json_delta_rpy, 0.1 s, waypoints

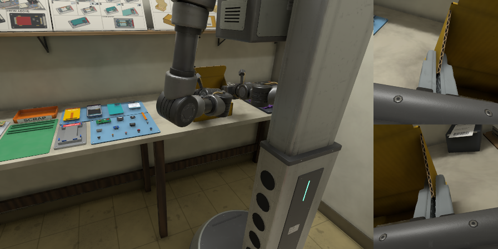R 450 -85 127, 98 -1 -21, -2 -100 -1, 3. L 450 113 128, 98 2 -20, 2 -100 1, 2. Base. Camera -503 547 463, 82 -36 -44, -40 -92 1

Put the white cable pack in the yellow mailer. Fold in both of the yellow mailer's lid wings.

{"right": {"position": {"x": -9.4, "y": 0.2, "z": -11.0}, "rotation": {"roll": -0.1, "pitch": -8.8, "yaw": 0.0}, "grip": 0.05}, "left": {"position": {"x": -9.9, "y": 0.5, "z": -11.9}, "rotation": {"roll": 0.1, "pitch": -8.3, "yaw": 0.2}}, "base": {"forward": -0.1, "left": 0.0, "turn_left": 0.0}}
